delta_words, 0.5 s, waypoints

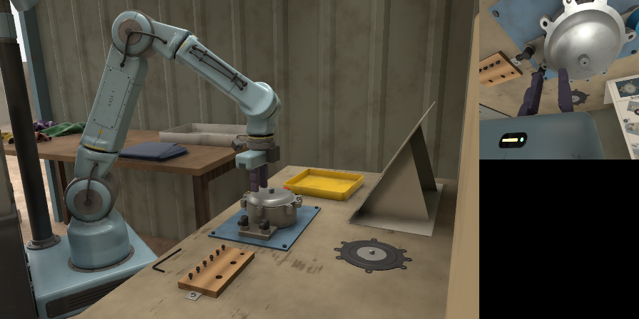R 43 286 894, 0 100 -1, 61 1 80, 26. Base. Camera 405, -1 24 97, 100 4 0

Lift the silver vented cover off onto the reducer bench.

R right 29 up 3 away 43 ccw 10 B500500500
